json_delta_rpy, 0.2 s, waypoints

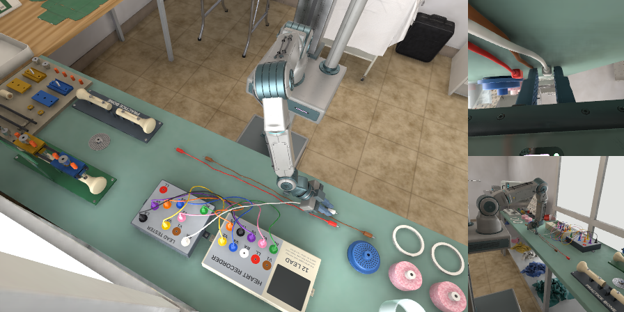R 463 390 17, -12 83 -54, -99 -14 0, 21. Base. Camera 951 208 958, -46 -22 -86, -49 87 5

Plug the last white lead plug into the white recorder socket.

{"arm": {"position": {"x": -0.5, "y": 0.8, "z": -1.8}, "rotation": {"roll": -0.3, "pitch": 0.0, "yaw": 0.1}, "grip": 0.00}}
